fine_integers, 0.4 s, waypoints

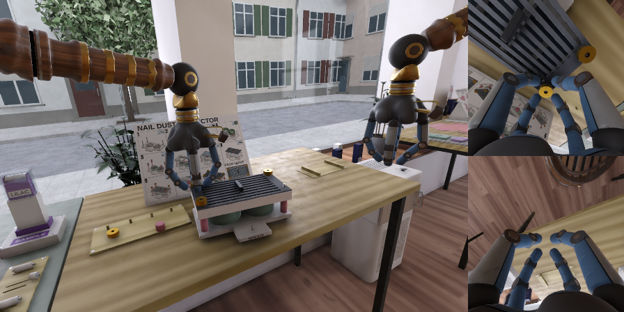R 314 -477 147, 0 0 -100, 94 33 0, 30, tips 0 -25 178, 25 0 179, 0 25 178, -25 0 179. L 579 30 113, 0 0 -100, -96 26 0, 39, tips 0 29 178, 30 1 179, 0 -30 178, -30 0 178. Base. Camera 8 219 378, 83 -47 -31, -51 -86 -6
31361,-47701,14688,-18140,-25648,-12,3032,0,-2525,17849,2501,25,17883,35,2467,17840,-2496,-37,17862,57926,2966,11250,19048,-24969,-39,3944,0,2930,17826,2996,51,17862,-30,-2973,17845,-2998,35,17842,0,0,0

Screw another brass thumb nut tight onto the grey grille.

31352,-47693,14698,-18141,-25649,-12,3072,0,-2531,17848,2536,18,17898,83,2443,17843,-2530,-29,17877,57940,3037,11255,27415,-15384,-43,3985,0,3012,17828,2939,70,17907,-28,-2985,17842,-3048,38,17854,1,2,2
